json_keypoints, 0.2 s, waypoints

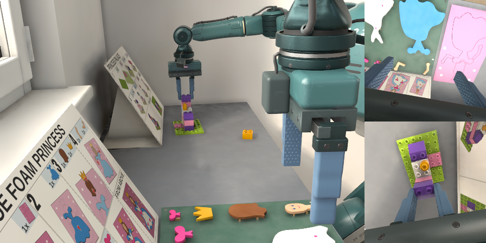R 440 -556 110, 0 -1 -100, 99 13 0, 31. L 287 384 269, 0 0 -100, 0 100 0, 110. Base. Camera 396 748 461, 4 -95 -32, -100 -3 -4
{"right": {"points": [439.9, -555.5, 230.0, 414.5, -559.4, 110.0, 464.7, -552.9, 109.9]}, "left": {"points": [286.8, 383.8, 388.9, 286.8, 448.8, 268.9, 286.8, 318.8, 268.9]}, "base": [0.0, 0.0, 0.000]}

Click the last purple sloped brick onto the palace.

{"right": {"points": [440.0, -555.7, 226.0, 429.7, -557.4, 106.0, 449.5, -554.9, 105.9]}, "left": {"points": [287.0, 383.6, 388.9, 287.0, 448.5, 268.9, 287.0, 318.5, 268.9]}}
